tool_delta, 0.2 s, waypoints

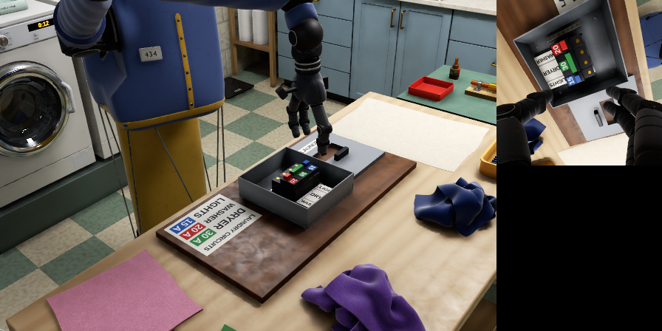R 126 647 1158, 5 100 -3, -37 4 93, 90, tips 0 -57 176, 15 56 178, -15 55 178. Base. Camera 808, -3 53 85, 100 5 0

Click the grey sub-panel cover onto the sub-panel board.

R484511490506492539501t500500500i500500500m500500500 B500500500
